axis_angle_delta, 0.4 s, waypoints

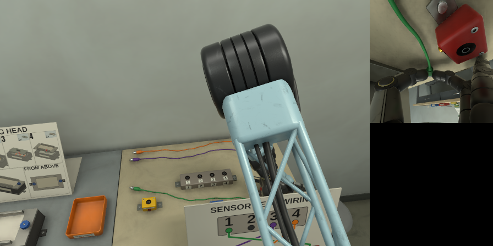R 575 -167 869, -27 -46 -84, 77 -63 10, 7, tips 0 -19 158, 30 107 171, 0 11 159, -30 105 172. Base. Camera 169 183 1719, 72 1 -69, -3 -100 -4

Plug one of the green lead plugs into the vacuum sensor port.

position: 3.1 1.9 6.0; rotation: 0.92 -0.33 0.23 20.1; gripper: 0.0; thumb: 0.0 1.9 -1.2; index: 0.0 0.2 -0.1; middle: 0.0 -2.8 -1.9; ring: 0.0 0.4 -0.3
base: 0.0 0.0 0.0
